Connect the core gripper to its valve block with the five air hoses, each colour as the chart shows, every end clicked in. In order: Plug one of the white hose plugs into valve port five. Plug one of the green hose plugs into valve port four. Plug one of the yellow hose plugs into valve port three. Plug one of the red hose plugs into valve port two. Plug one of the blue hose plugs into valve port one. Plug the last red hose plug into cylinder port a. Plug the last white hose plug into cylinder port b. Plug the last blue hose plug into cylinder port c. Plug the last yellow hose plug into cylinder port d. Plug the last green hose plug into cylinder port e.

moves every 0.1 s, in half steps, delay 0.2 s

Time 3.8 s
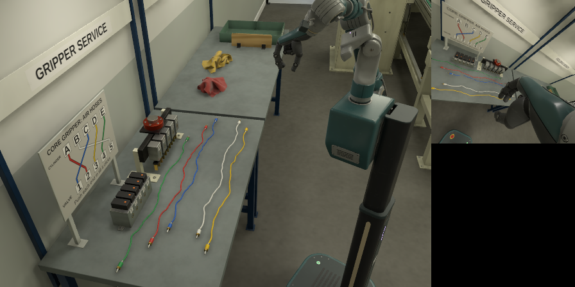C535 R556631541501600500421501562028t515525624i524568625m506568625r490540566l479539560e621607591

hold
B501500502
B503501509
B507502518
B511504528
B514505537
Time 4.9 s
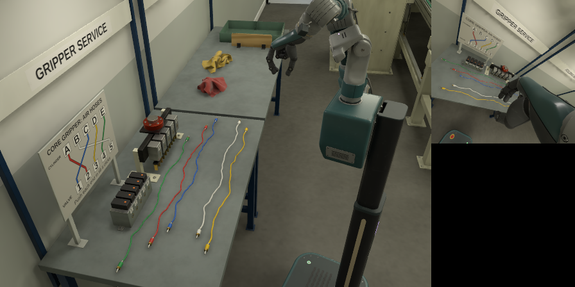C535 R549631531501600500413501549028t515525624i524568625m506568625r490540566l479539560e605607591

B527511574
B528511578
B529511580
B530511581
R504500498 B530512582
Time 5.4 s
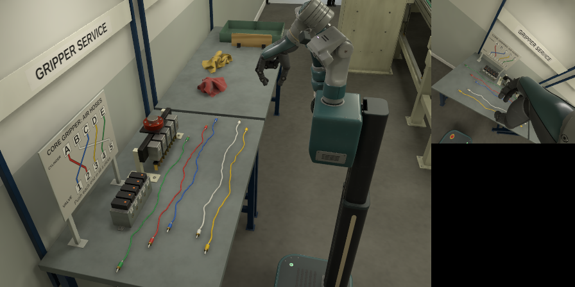C535 R541631513501600500403501524028t515525624i524568625m506568625r490540566l479539560e579607585

B530512581
B529512579
B528511576
B526510572
B524509567
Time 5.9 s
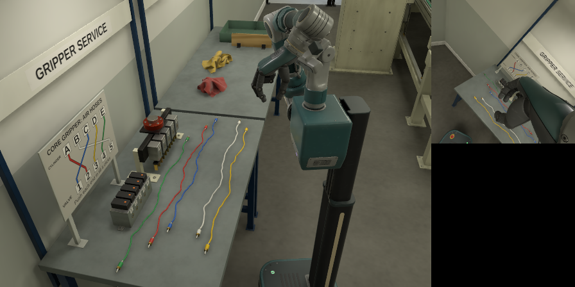C535 R537631489501600501400501494028t515525624i524568625m506568625r490540566l479539560e552607570

B522508562
B520507555
B518506548
B515506540
B512504532
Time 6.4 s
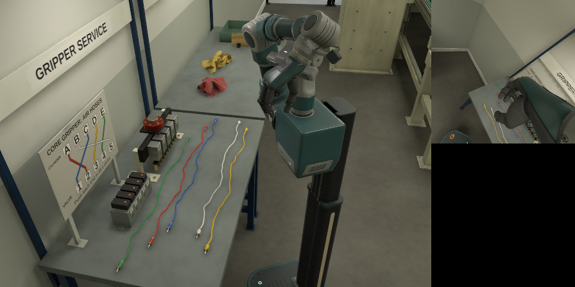C535 R541631471500600501405501469028t515525624i524568625m506568625r490540566l479539560e535607553

B509503523
B505501514
hold
hold
hold
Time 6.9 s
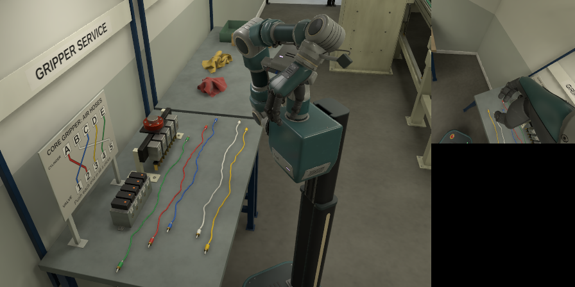C535 R543631463500600501409501459028t515525624i524568625m506568625r490540566l479539560e528607543

hold
hold
hold
hold
hold
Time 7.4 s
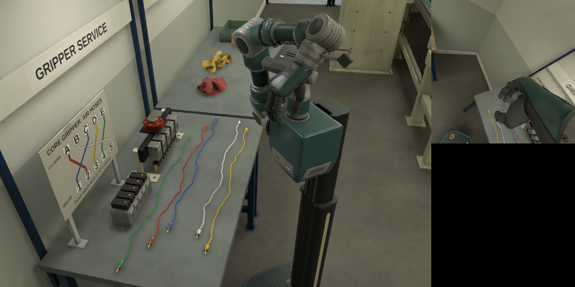C535 R543631463500600501409501459028t515525624i524568625m506568625r490540566l479539560e528607544

hold
Re489506491
Re478510482
R500502500e475512480
R494516506500502500500e481504500
R487536513500506500500e489496526
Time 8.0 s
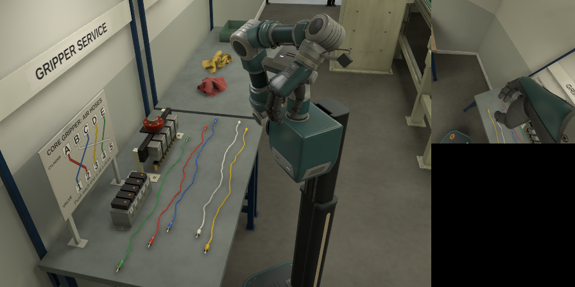C535 R543631463500600501409501459028t515525624i524568625m506568625r490540566l479539560e526608542

R476558525499512502500e488492544
R464580532497516501500e463502538
R455594536498516499500
R451600536498518499500
R452602537499518502500
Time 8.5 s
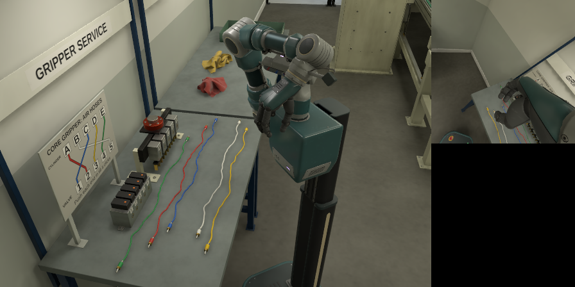C535 R537646469500600499405500468028t515525624i524568625m506568625r490540566l479539560e520608548

R456602539499518502500
R456602539500518500500
R454604538500520500500e446528505
R452604537499520502500e447532499
R452602537497518501500e457526502
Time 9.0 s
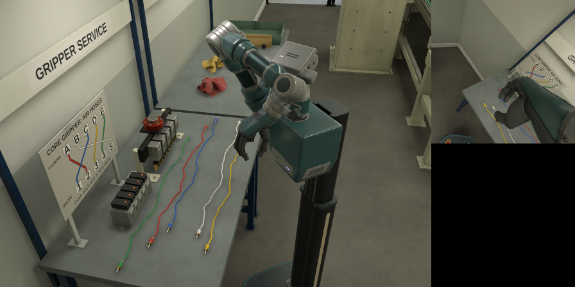C535 R523674479500600498401499484028t515525624i524568625m506568625r490540566l479539560e507613554

R457602537497518501500e465522500
R457602537499518502500e466524494
R455602536499518502500e467528489
R454602538500520500500e464532486
R454602538500520500500e465536481
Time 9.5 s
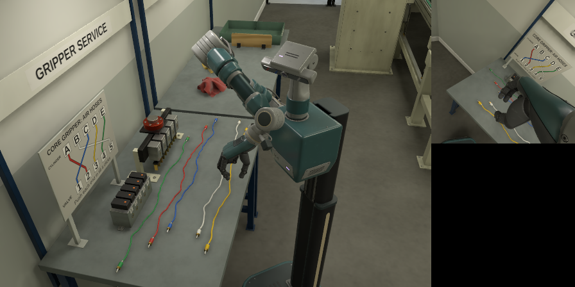C535 R510703490498600496400498502028t515525624i524568625m506568625r490540566l479539560e495620554

R454602538499518502500e462540477
R455602536499518502500e459548475
R454602538499518502500e436580483
R454602538499518502500e415614498
R453604540497520501500e427612505
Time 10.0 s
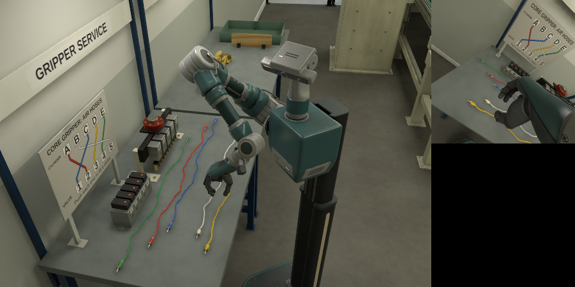C535 R496731501498600495402499519028t515525624i524568625m506568625r490540566l479539560e484631549

R453604540496520502500
R455602536498518503500
R459594534499516502500e466584517
R461586530499516502500e463600543
R468566525499514502500e470594550
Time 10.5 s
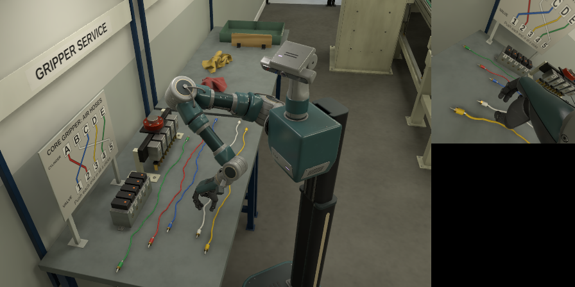C535 R484759511496600494406499535028t515525624i524568625m506568625r490540566l479539560e468657550

R480542518499508502500e483572544
R493520508499504502500e491538527
hold
R502498497
hold
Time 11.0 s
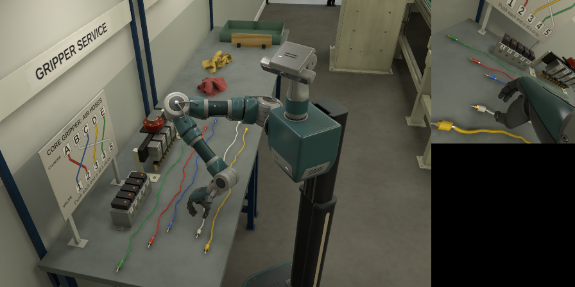C535 R477772516496600493410499543028t515525624i524568625m506568625r490540566l479539560e461677560

hold
hold
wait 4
R501514487500498500500
R500532472502496501500
R500548469503496499500
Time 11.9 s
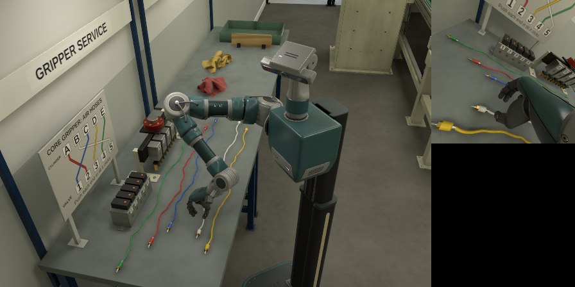C535 R477772516495600493410499543028t515525624i524568625m506568625r490540566l479539560e461677560

R500554472500496500500e501554479
R502544485500496500500
R502528497e500540507
R503518499
R503514499
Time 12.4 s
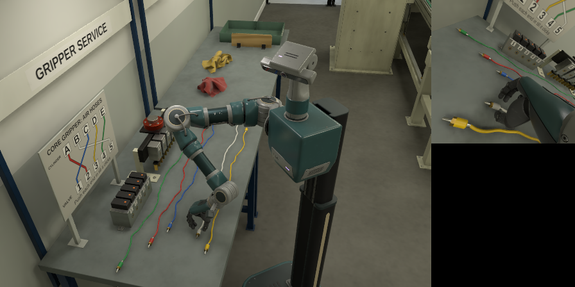C535 R477783510496600494409498540028t515525624i524568625m506568625r490540566l479539560e461688553

hold
hold
hold
hold
hold
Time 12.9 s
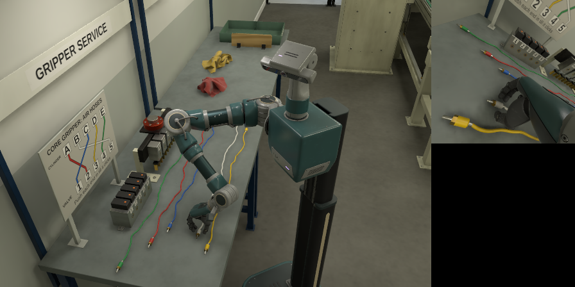C535 R477787510496600494408499540028t515525624i524568625m506568625r490540566l479539560e461692554

hold
R501498498
hold
hold
hold
R503502499
R503504499
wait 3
R503502499
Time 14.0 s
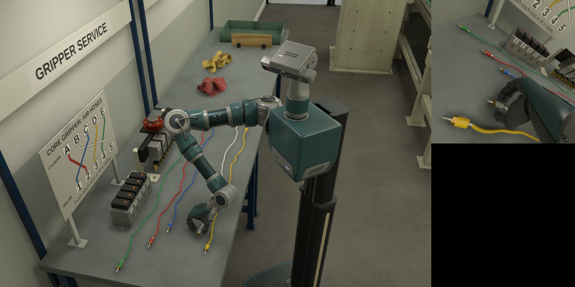C535 R477787510496600494408499540028t515525624i524568625m506568625r490540566l479539560e461692554

R503504499
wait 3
R503502499
R503504499
hold
hold
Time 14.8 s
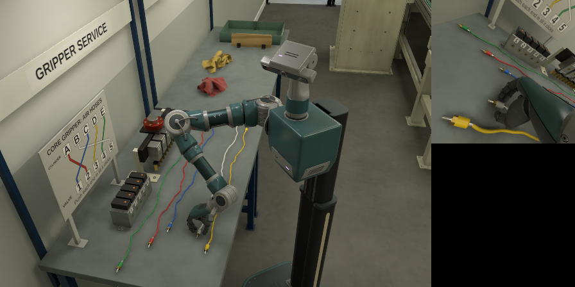C535 R477788510496600494408499540028t515525624i524568625m506568625r490540566l479539560e462692554

Rt500506500i500495500m500496500
hold
Ri500495500m500496500
R500504500t500506500i500495500m500496500
Rt500506500i500495500m500496500
Ri500495500m500496500
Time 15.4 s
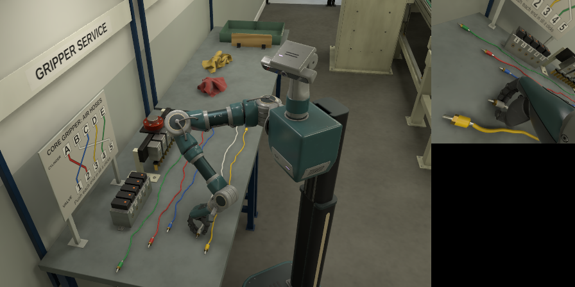C535 R477788510496600494408499540021t515529625i524564625m506565625r490540566l479539560e462692554

Rt500508499i500495500m500495500
Rt500509499i500495500m500495500
Rt500505499m501500500
Rt501510497i499497499m500498499r500500499l500500499
Rt502517494i498495497m500495497r500500497l500500497
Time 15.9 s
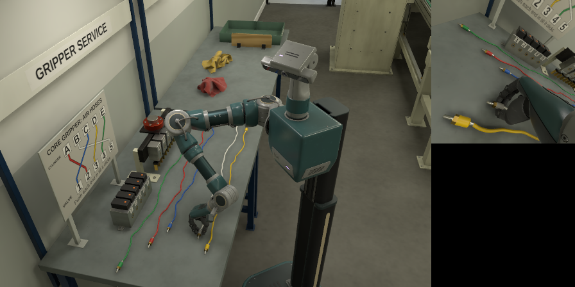C535 R477788509496600494408499540012t515531625i524557626m506559625r490540566l479539560e462692554

Rt502522492i498492496m499492496
Rt502520493r500500497l501500497
Rr500500497l501500498
Rt502518494i498490497r500500497l501500498
Rt502519494i498491497r500500497l500500498
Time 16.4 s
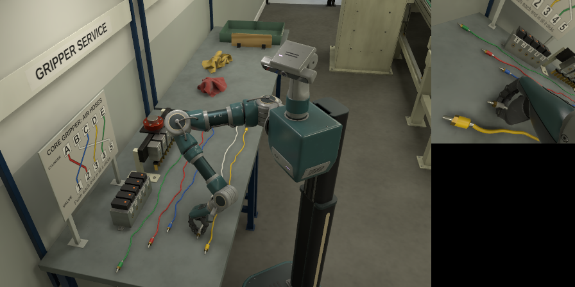C535 R477788509496600494408499540009t515534624i524557625m506559625r490540563l479539557e462692554

hold
Rr500500497l500500498
hold
Rr500501498l500501498
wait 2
R503484502500502500500r499501499l500501499
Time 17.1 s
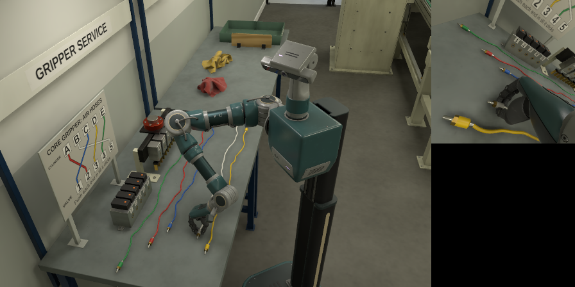C535 R477788509496600494408499540009t515534625i523557626m506558625r491541557l479540552e462692554

R503464502500508500500
R502448501499522502500t502517494i499492497m500493497r499501499l500501499
R500448504502538501500t502514496i499493498m500495498r500501499
R492462521502548501500t502515495i499493497r500502499
R482478538500552500500t502517494i498492497m500493497
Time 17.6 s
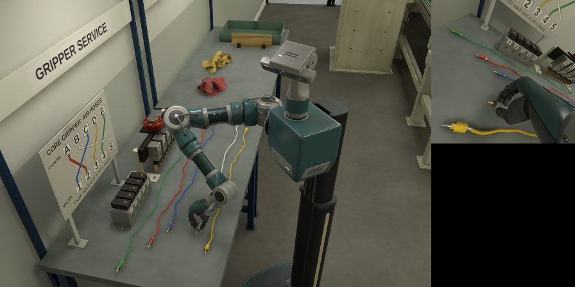C535 R476780510495600494414499550009t515534625i524557626m506559625r490542556l478542551e461689556

R475492553500552500500t502515495m500494497
R474500559500552500500t501514496i498493498m500494498
R474500559500552500500
R474500559500552500500
R474502559500552500500
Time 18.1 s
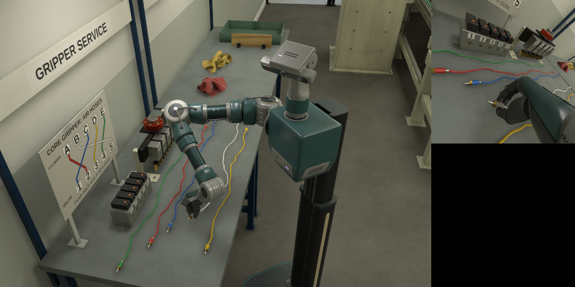C535 R471776521493600497443499582009t515534625i524558626m506559625r490543556l478542551e461689566

R474502559500552500500
R472500558500552500500
R472500558500552500500
R472500558500552500500e511496551
R472500558500550500500
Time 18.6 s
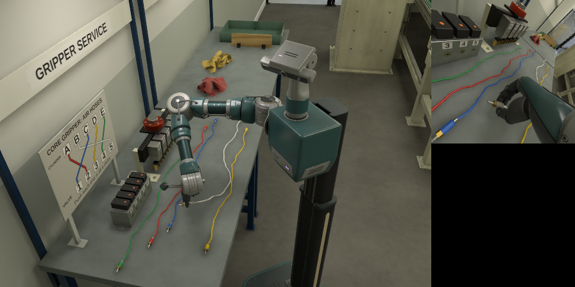C535 R462777539492600500494499600009t515534625i524558626m506559626r490543556l478542551e462690582

R474498555500548500500
R478498548500542500500
R486500536500530500500
R491500523500520500500
hold
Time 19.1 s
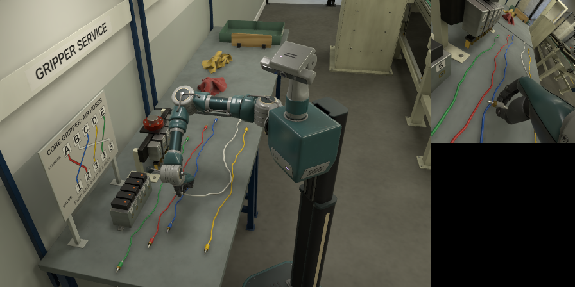C535 R455777554493600503537500593009t515534625i524558626m506559626r490543556l478542551e466690595

R502498501
R503500499502500501500
hold
hold
R503498499
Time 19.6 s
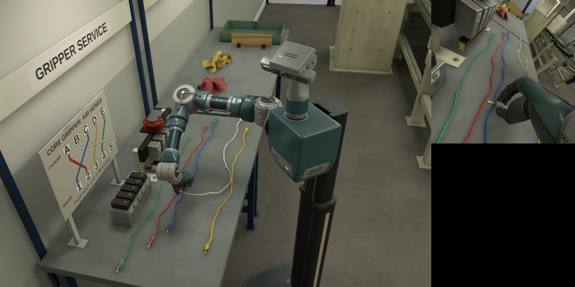C535 R454777556493600504543499591009t515534625i524558626m506559626r490543556l478542551e467690598

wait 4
R488500504498502499500
R472504509
R452506513499504497500
R439508517499504497500
R433506518499502497500
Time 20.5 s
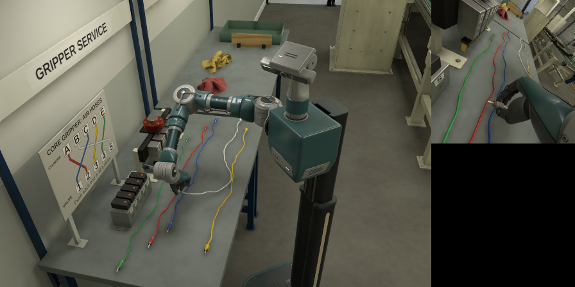C535 R451777557494600503543500590009t515534625i524558626m506559626r490543556l478542551e467690598

R440504515498502499500
R457500509t502516495i499491497m499492497
R475498506t502514495i499492497m500493497
R489498503
R496498500m500493497
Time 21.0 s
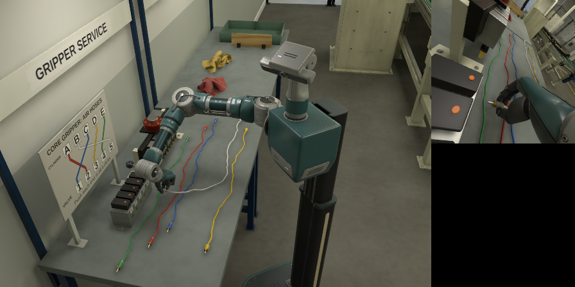C535 R435779562497600502546499589009t514534625i524558626m506559626r490543556l478542551e466692595

R500498500
Rt502515496
hold
hold
R492500502499504497500
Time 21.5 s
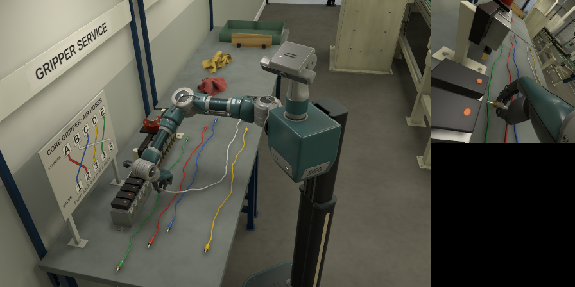C535 R433779562496600502546500589009t514534625i524557626m507559626r490543556l478542551e466692595

R483500506500506496500
R481500505
R484500504
R487498502
R489498503
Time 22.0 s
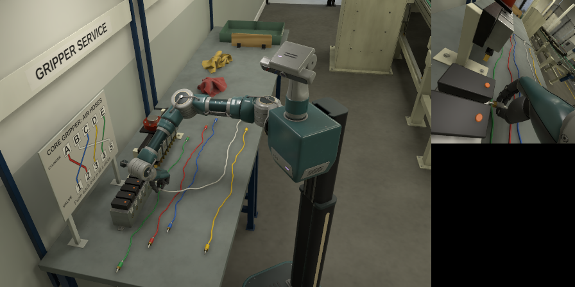C535 R430779563498600502548499588009t514534625i524557626m507559626r490543556l478542551e466692593

R488498500501502503500
R488498500
Rt502516495i498492497
Rt503517494i498491497m499491496
R496498500t503519494i498490497m499490496
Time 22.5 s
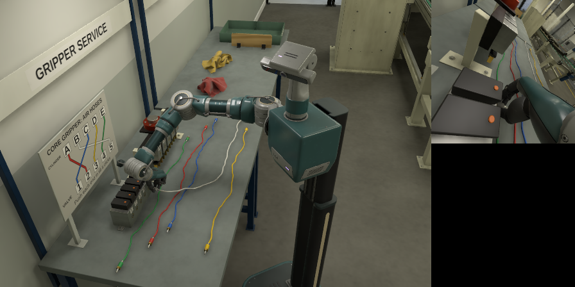C535 R426779564498600503549498587009t514535625i524557626m506560626r490543556l478542551e465693591

Rt504519493i498489496
Rt504522491i498488495m500488494
R490496497500502504500t505528488i497484494m500484493
R483494497500502507500t505529487m500484492
R481494496501502505500t505529487m499484492
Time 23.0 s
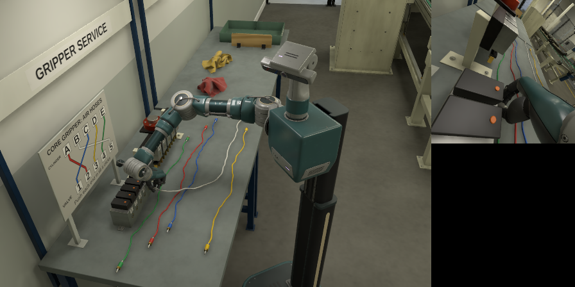C535 R426780564498600503549498587008t513536624i524557626m506560626r490543556l478542551e465693591

R480494495502502508500i495484493
R477496496
R476496497500502507500
R480496498
hold
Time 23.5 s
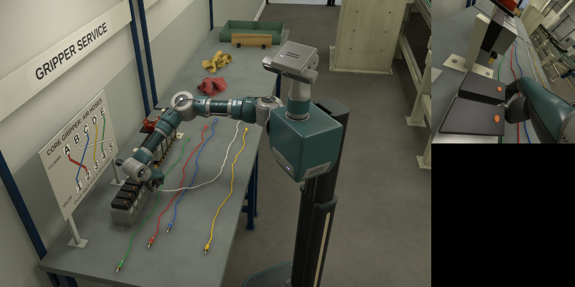C535 R423779564495600504551499586007t513538624i524559627m506562627r490543556l478542551e464693589

hold
R490496497498496499500
R497498498498494496500
R507498497498496496500
R514500497
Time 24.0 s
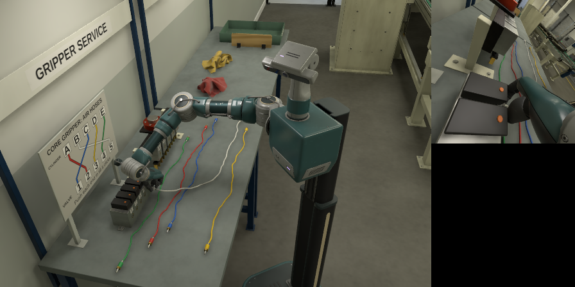C535 R423779564496600504551499586007t512539623i524560627m506563627r490543556l478542551e464694589

R514500497
hold
R512498496
hold
R509498496t504527488
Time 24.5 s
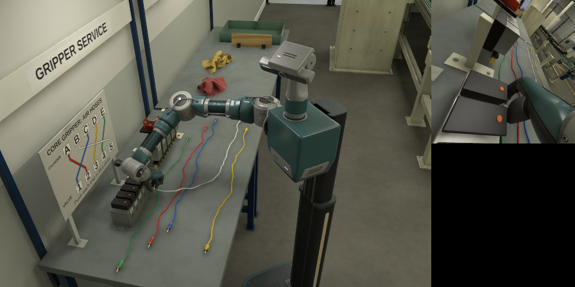C535 R424779564497600503550499587007t514538624i524559626m507561626r490543556l478542551e464693590

R504498498t503519492i498489495m499489494r500499502l500499501
R501498498t501502498i499500498m499499497r500498505l501498505
R501498498t501490500i500508499m499507499r500496507l500499505
Rt501488501i500510500m499508500r500498507l501499507
Rt500488501i500509500m500507501
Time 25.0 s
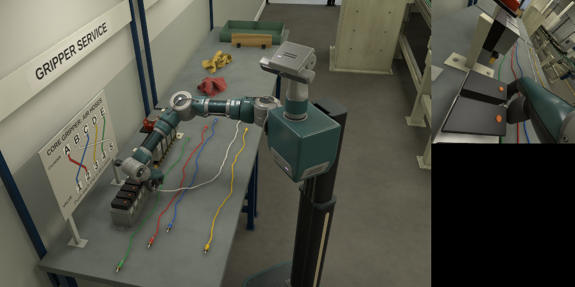C535 R424779564497600503550499587009t514536624i524559626m507561626r490542558l478541552e465693590

Rt500495500i500504500m500502500r500501503l501499503
Rt500499500i499500500r500500502
Ri500499500r500500501
R504496500e499494497
R511482497
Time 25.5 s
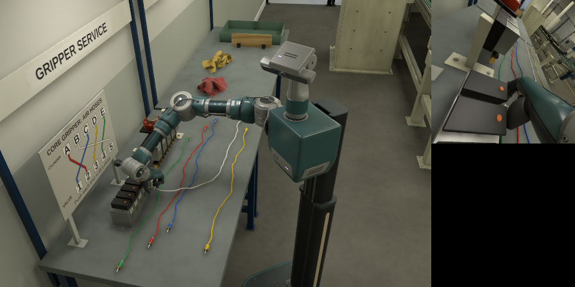C535 R424779564497600503550499587029t515525624i524569625m506569625r490540566l479539559e465693590

R525464494502496501500
R548452489502482501500
R573448483500466500500
R586460472500456500500
R583480459500452500500
